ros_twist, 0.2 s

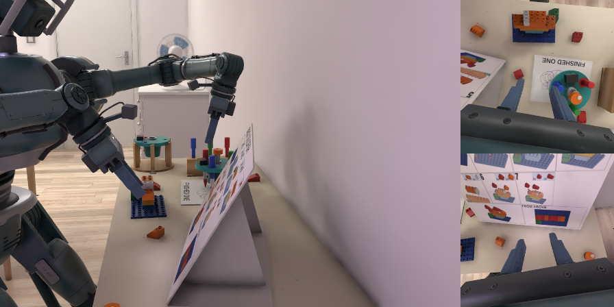R 400 -116 184, 49 30 -82, 51 -86 0, 45. L 415 309 201, -25 -6 -97, -24 97 0, 48. Base. Camera 807 -913 473, -25 94 -24, 96 27 2

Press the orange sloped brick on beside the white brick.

right_twist: {linear: {x: 0.000, y: 0.000, z: 0.000}, angular: {x: 0.00, y: 0.00, z: 0.00}}
right_gripper: {position: 0.045}
left_twist: {linear: {x: 0.000, y: 0.000, z: 0.000}, angular: {x: 0.00, y: 0.00, z: 0.00}}
left_gripper: {position: 0.048}
cmd_vel: {linear: {x: -0.074, y: 0.059}, angular: {z: 0.36}}
